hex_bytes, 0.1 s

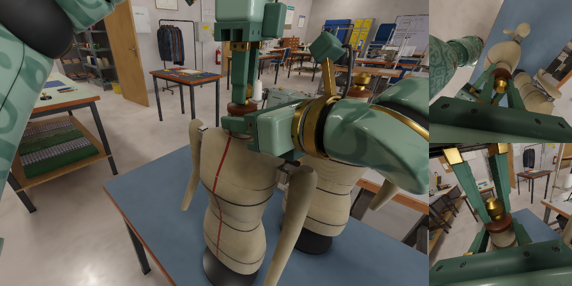R 46 128 304, -54 26 80, 83 -1 56, 47. L 46 82 303, 0 100 -1, 49 1 87, 27. Base. Head 29 30. Camera 576, 0 50 86, 100 0 0

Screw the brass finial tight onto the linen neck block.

800800800800800800A8F7FE7FB8027FA803AB0FFF800800800800800
